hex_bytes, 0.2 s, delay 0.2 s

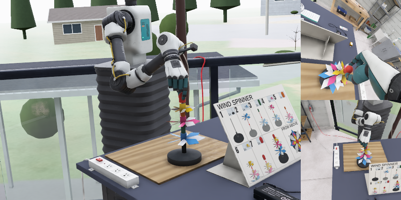R 101 324 1368, 2 100 0, 22 0 -98, 13, tips 15 27 124, 15 66 125, 7 44 65, -9 41 58, -21 40 53. Base. Camera 595, -1 24 97, 100 6 0

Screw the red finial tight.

7FB803802804802865DC97F678D8157F985C8148008008128008008007FF80180D800800800
